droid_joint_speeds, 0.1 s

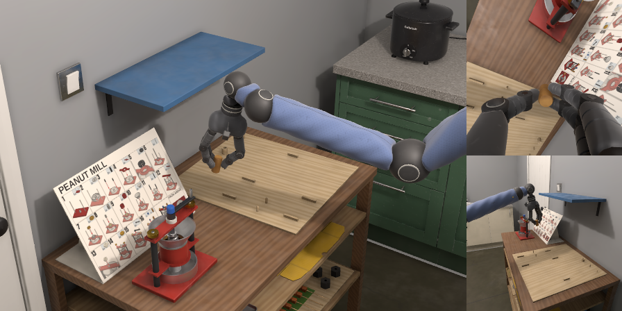R joints 42 11 3 69 30 -99 -35, 1006 -473 1031, 23 -7 -97, 97 -3 23, 13, tips 0 -19 176, 15 17 178, -15 17 178. Torso joints 915. Base. Camera 760 1350 2129, 9 -86 -51, -99 -10 -1

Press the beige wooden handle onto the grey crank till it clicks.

[0.34, -0.16, -0.05, -0.34, -0.50, -0.25, -0.45, 1.00, 0.000, 0.000, 0.000, 0.000, 0.000, 0.000, 0.000, 0.000, 0.000, 0.000, 0.000, 0.000, 0.00]
